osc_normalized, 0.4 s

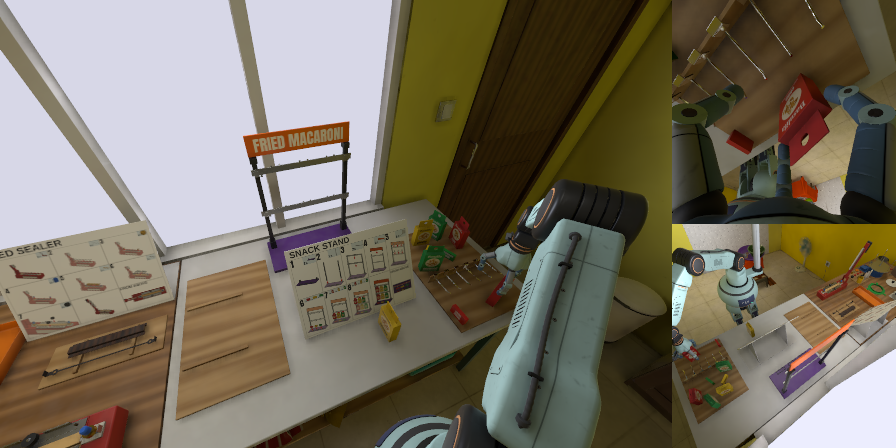R 329 -520 888, 0 0 -100, -94 -34 0, 100, tips 0 -58 147, 50 29 147, -50 29 147. Base. Camera 48 180 1578, 70 -26 -66, -35 -94 0

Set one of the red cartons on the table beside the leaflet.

[0.002, -0.004, -0.017, 0.000, 0.000, 0.000, -0.36, 0.000, 0.000, 0.000, -0.032, -0.019, 0.000, 0.034, -0.017, 0.000, 0.000, 0.000, 0.000]
